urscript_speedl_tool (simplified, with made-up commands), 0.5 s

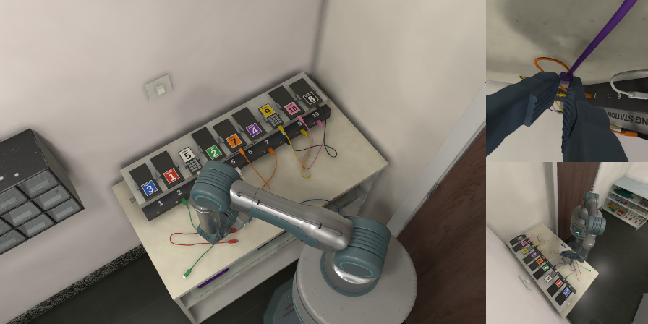R -19 1556 692, 52 51 68, -73 -14 67, 10. Base. Camera 2403, -3 88 48, 100 3 0

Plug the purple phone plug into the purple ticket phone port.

speedl(in_tool([-0.151, 0.033, -0.065, -0.47, 0.06, -0.27]), a=5)
rq_move(234)
set_base([0.000, 0.000, 0.000])
